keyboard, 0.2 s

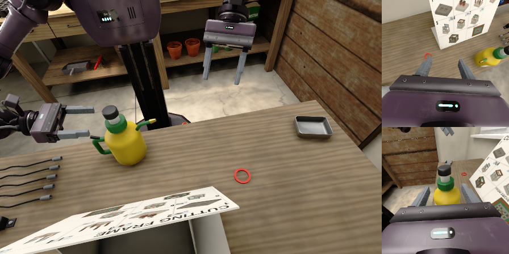R -324 405 380, 97 19 16, 17 0 -99, 80. L 55 297 405, -21 76 -61, -96 -4 29, 66. Base. Camera 1375, -5 76 64, 100 6 0

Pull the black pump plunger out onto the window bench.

L> a15 s4 e4 l1
